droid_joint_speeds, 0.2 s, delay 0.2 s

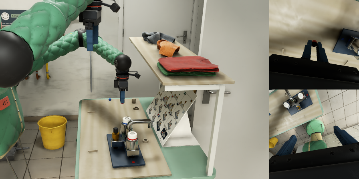R joints 127 40 -83 113 129 -105 80, 538 -97 1376, 0 0 -100, 0 -100 0, 110. L joints 111 65 -110 125 96 -84 68, 623 319 990, 0 1 -100, 18 -98 -1, 16. Torso joints 616. Camera 712 -1148 1593, -2 94 -35, 100 3 3

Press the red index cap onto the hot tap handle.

[0.00, 0.00, 0.00, 0.00, 0.00, 0.00, 0.00, 0.00, -0.01, -0.53, 0.13, -0.15, 0.16, 0.04, 0.36, 0.92, -0.001]
